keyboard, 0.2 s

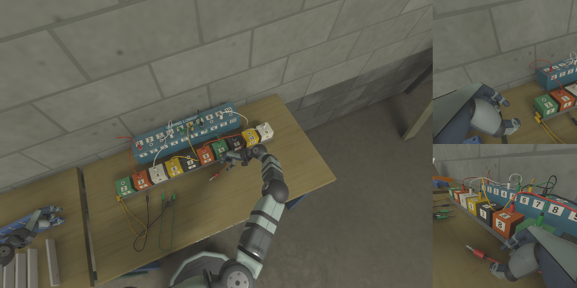R -23 1064 426, -49 74 -47, -69 0 72, 15, tips 12 20 105, 12 59 105, 5 36 62, -8 33 56. L -635 836 155, 50 82 29, 51 0 -86, 15, tips 13 -20 104, 13 -59 105, 5 -36 62, -8 -34 56. Base. Camera 1915, -6 89 46, 100 6 0

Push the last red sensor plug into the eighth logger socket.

R> a1 s1 x1
